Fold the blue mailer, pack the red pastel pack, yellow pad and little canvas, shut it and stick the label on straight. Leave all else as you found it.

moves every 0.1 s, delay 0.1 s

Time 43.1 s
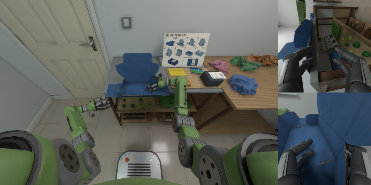C552 R520643388411536529527491596062t518461647i518538646m482546647r482461646e562627294 L438662351591515539484599500054t518535646i518465647m482465646r482535647e430633271

Ri500497500 L508472500499499497500
L512472500498498497500
L517473500497497497500
Rr500497502 L522474500497496496500
L525476500497496496500
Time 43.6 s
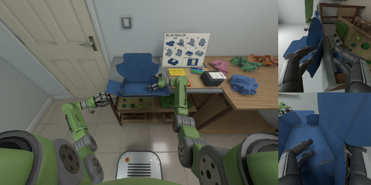C552 R520643388411536529527491596062t518461647i518539646m482546647r482462646e562627295 L442648351590512542488599497054t518535646i518465647m482466646r482535647e435633266

Rm500500499 L527479500496496496500m500498501
Rr500497501 L529483500495496496500
Ri500495499m500499500 L529487499495497496500
L528491499495497497500
Ri500494499 L526494500497498497500
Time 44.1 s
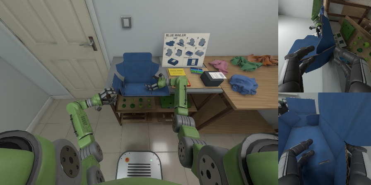C552 R520643388411536529527491596063t518461647i518540647m482546646r482462647e561627295 L457637351587510548495599488054t518535646i518465647m482465647r482535647e445634257

Rr500496501 L524496500498499497500m500499500
L520498501499499497500
L517498502502499498500
L511496507509497501500
L506493511515496506500
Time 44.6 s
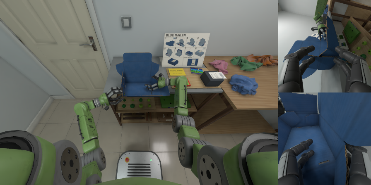C552 R520643388411536529527491596063t518461647i518539646m482546646r482461646e561627295 L467635352586508550500599484054t518535646i518465647m482464647r482535647e449635252

Ri500494500 L507492510512497513500m500501500
Ri500493500m500501501r500493502 L510491506505499519500
Ri500492500r500492502 L511491503501501521500r500492501
Rr500491502 L511493502500501522500r500490500
Ri500491500 L510496502499501523500m500497501r500488500
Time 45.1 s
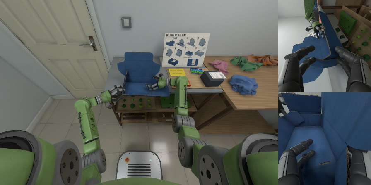C552 R520643388411536529528491596064t518461647i518541646m482547647r482464646e562627295 L471632354580522555475597498054t518535646i518465647m482467646r482542647e451634251

Rr500490502 L510498502499501523500m500496501r500488500
Rm500499499r500489502 L509500502501500523500m500495501r500489499
Ri500490499 L508502502503500523500r500489499
Rr500488502 L508504501504502522500m500495501
Rr500487502 L507506501504504521500r500491498
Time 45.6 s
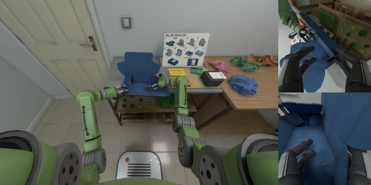C552 R520643388411536529528490596064t518461647i518541647m482546647r482464646e562627295 L474632355564553556437578498054t518535646i518465647m482466646r482536647e451632252

Ri500490499 L506509502498506520500m500496501r500491499
Rr500486502 L505511504490506518500r500491499
L505513505485505516500m500498501
Ri500489499m500501500r500485502 L506515506483503515500r500494500
Rr500484502 L503519506484503512500m500502501
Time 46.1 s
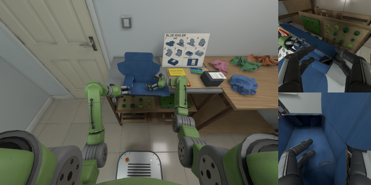C552 R520643388411536529528490596064t518461647i518540647m482546646r482464646e562627295 L475635355548573548416555500054t518535646i518465647m482462646r482532646e452627261

Ri500487499 L500527506485504510500m500505501r500496500
Rr500482501 L498529506485504515500m500507502r500497500
Ri500485498r500480501 L497530506484503522500i500507500m500510503r500499500
Ri500484498 L497530507483501526500i500510500m500514504r500503500
Rr500478500 L497532507483499529500i500513499m500517505r500505500
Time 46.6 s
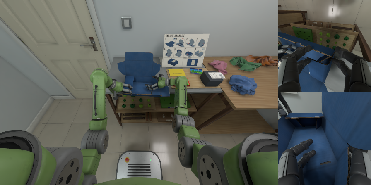C552 R520642389412536530528489595066t518461647i518543647m482546646r482466647e562627297 L474636357535590528407536498063t518535646i518457647m482454643r482529646e453618274

Ri500483498r500477500 L497535507482498531500i500515499m500520506r500505500
R500505506499500500500i500482498r500477500 L500504507499500499500t500502500i500513499m500519508r500506500
Rm500500501r500478500 L498507507502499493500i500511500m500520510
Ri500485498r500483499 Li500498500m500516505
Ri500490498r500491499 Li500494501
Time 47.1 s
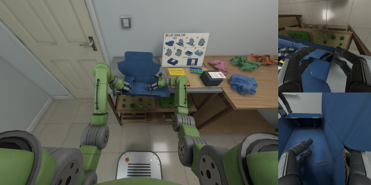C552 R520642389411535530528490595057t518461647i518534646m482547647r482452647e561626296 L474632357528593525404529500051t518537646i518469646m482461648r482536646e454613275

Ri500493499m500499500r500493499
Ri500494499r500496499 Li500496500
Ri500494499r500498499 Lm500512500
Ri500495499m500500499r500500499 Lm500512499
Rr500502500 L497513500m500512498
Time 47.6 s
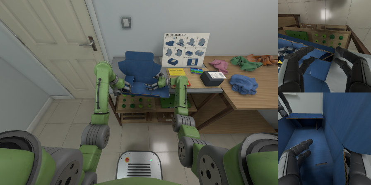C552 R520642389411535530528490595058t518461647i518535646m482546647r482451647e561627295 L474632357526594524404526499058t518537646i518463647m482463649r482537646e454612276

Ri500496500r500504501
Rr500506501 Lm500512498
Ri500497500r500507501 Lm500512498
Ri500497500r500509501 L497511500
R498507500i500498500r500510500 L498506501
